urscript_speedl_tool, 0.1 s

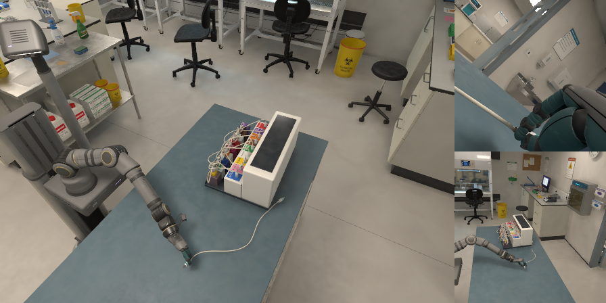R -161 1078 439, 32 82 -47, 44 -57 -69, 0, tips 7 36 102, 18 36 102, 7 55 109. Base. Camera 1977, -1 72 69, 100 1 0

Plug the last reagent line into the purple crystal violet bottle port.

speedl(in_tool([-0.024, 0.066, 0.079, -0.33, 0.16, -0.22]), a=5)
rq_move(255)
set_thumb([0.000, 0.000, 0.000])
set_index([0.000, 0.000, 0.000])
set_middle([0.000, 0.000, 0.000])
set_base([0.000, 0.000, 0.00])
